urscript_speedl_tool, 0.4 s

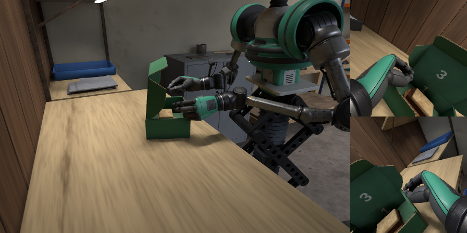R -18 297 969, -76 29 -58, -64 -15 75, 0, tips 17 46 122, 25 55 127, 6 48 123, -10 42 59, -22 40 54. L 5 293 754, -89 28 37, 42 16 89, 0, tips 17 -43 123, 24 -53 126, 6 -50 124, -9 -41 60, -21 -41 54. Base. Camera 1241, 0 40 92, 100 1 0

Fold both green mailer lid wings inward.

speedl(in_tool([0.047, 0.023, -0.025, 0.14, -0.06, -0.01]), a=5) # right
rq_move(198) # right
set_thumb([-0.001, -0.047, 0.005]) # right
set_index([0.004, 0.030, 0.003]) # right
set_middle([-0.002, 0.028, 0.001]) # right
set_ring([0.000, -0.002, 0.013]) # right
set_little([-0.001, -0.003, 0.010]) # right
speedl(in_tool([0.044, -0.039, -0.032, -0.13, -0.06, 0.01]), a=5) # left
rq_move(195) # left
set_thumb([-0.001, 0.045, 0.002]) # left
set_index([0.003, -0.043, 0.005]) # left
set_middle([-0.001, -0.040, 0.002]) # left
set_ring([-0.003, 0.000, 0.012]) # left
set_little([-0.001, 0.000, 0.007]) # left
set_base([0.000, 0.000, 0.000])
